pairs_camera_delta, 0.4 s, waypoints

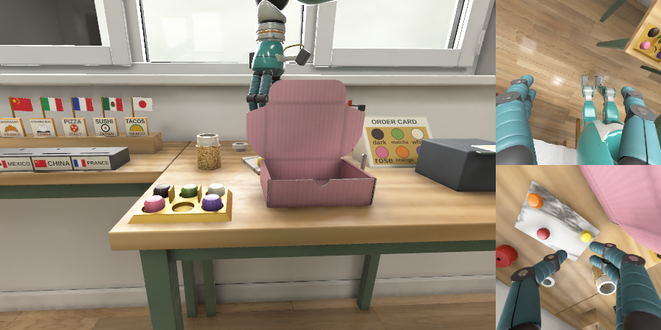R 44 -103 503, 0 96 29, -52 25 -81, 33, tips 0 -26 145, 12 25 147, -12 24 147. L -327 -112 106, 0 95 31, 92 -12 38, 126, tips 0 75 145, 12 -74 147, -12 -74 147. Base. Head -23 18. Camera 169, 0 -95 -30

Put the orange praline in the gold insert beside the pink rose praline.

R: position x=+116 y=+32 z=+41 rotation rx=+0.2 ry=+0.1 rz=+0.0 grip=+1 thumb thumb_x=+0 thumb_y=+0 thumb_z=+0 index index_x=+0 index_y=+0 index_z=+0 middle middle_x=+0 middle_y=+1 middle_z=+0 | L: position x=+0 y=+0 z=+0 rotation rx=-0.1 ry=+0.0 rz=+0.0 | base forward=+0 left=+0 turn_left=+0.0
